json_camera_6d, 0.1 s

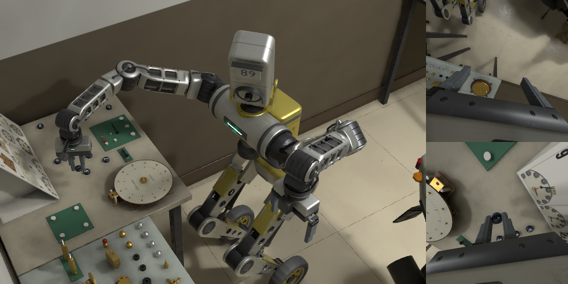R -455 82 1885, -2 71 70, -100 5 -8, 22. L 198 202 1410, -1 71 70, 62 55 -55, 110. Base. Camera 1469, 1 -71 -70
{"right": {"position": [-0.455, 0.082, 1.885], "rotation": [0.093, 0.700, -0.708, -0.995, 0.054, -0.078], "gripper": 0.022}, "left": {"position": [0.198, 0.202, 1.410], "rotation": [0.781, -0.435, 0.448, 0.624, 0.554, -0.551], "gripper": 0.110}, "base": [0.000, 0.000, 0.000]}

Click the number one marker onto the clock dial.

{"right": {"position": [-0.393, 0.088, 1.873], "rotation": [0.128, 0.699, -0.703, -0.992, 0.083, -0.098], "gripper": 0.000}, "left": {"position": [0.198, 0.202, 1.410], "rotation": [0.781, -0.434, 0.448, 0.624, 0.554, -0.551], "gripper": 0.110}, "base": [0.000, 0.000, 0.000]}
